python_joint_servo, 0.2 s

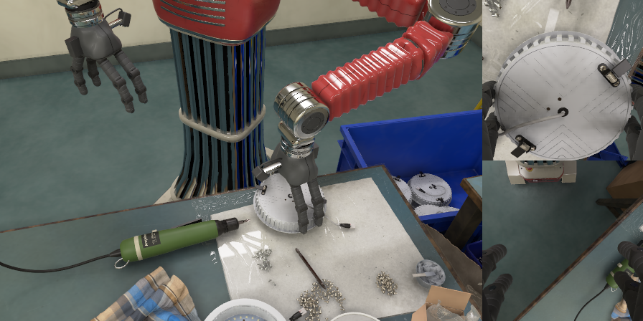R joints 91 9 -80 94 87 -95 -6, 462 65 211, 1 8 -100, 1 100 8, 118, tips 18 -67 147, 18 67 147, -18 67 147, -18 -67 147. L joints 31 80 -44 115 -105 79 -87, 379 439 33, -2 -1 -100, -48 -88 2, 126, tips 19 75 146, 18 -74 146, -18 -74 146, -18 75 145. Torso joints 403. Camera 886 648 689, -59 -38 -71, -54 84 -1
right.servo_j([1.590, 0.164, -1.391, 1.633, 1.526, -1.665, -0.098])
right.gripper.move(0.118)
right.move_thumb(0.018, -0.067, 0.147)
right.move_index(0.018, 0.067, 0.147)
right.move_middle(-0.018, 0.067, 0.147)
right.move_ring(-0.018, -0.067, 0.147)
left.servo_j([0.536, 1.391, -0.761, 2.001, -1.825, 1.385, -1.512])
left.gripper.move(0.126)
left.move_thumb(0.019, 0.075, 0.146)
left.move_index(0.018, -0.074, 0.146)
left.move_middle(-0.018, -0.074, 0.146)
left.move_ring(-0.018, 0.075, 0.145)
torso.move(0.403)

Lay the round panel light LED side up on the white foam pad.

right.servo_j([1.572, 0.177, -1.349, 1.682, 1.516, -1.607, -0.058])
right.gripper.move(0.101)
right.move_thumb(0.018, -0.058, 0.147)
right.move_index(0.018, 0.057, 0.147)
right.move_middle(-0.018, 0.057, 0.147)
right.move_ring(-0.018, -0.057, 0.147)
left.servo_j([0.576, 1.377, -0.728, 1.940, -1.697, 1.465, -1.473])
left.gripper.move(0.118)
left.move_thumb(0.018, 0.051, 0.151)
left.move_index(0.018, -0.035, 0.153)
left.move_middle(-0.018, -0.035, 0.152)
left.move_ring(-0.018, 0.035, 0.153)
